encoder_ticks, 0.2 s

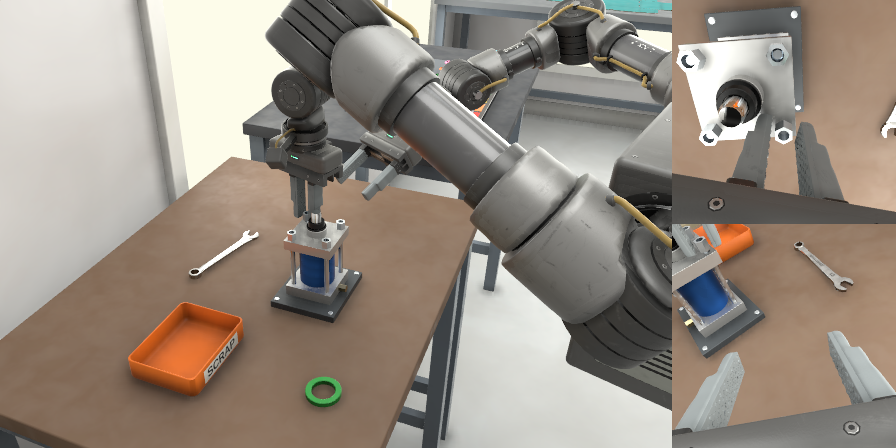R joints 98 35 -118 96 -7 15 -94, 616 -62 101, 22 83 -50, 97 -26 0, 70. L joints 121 6 -127 83 -60 34 75, 585 110 133, 0 0 -100, 100 -2 0, 21. Torso joints 639. Base. Camera -3 776 658, 53 -67 -53, -78 -62 0
3162,2449,710,3136,1971,2224,975,70,3425,2112,598,2990,1369,2440,2903,21,639,0,0,2048

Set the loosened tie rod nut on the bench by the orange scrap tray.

3163,2450,711,3136,1970,2224,976,70,3432,2108,584,2992,1385,2449,2569,21,638,0,0,2048
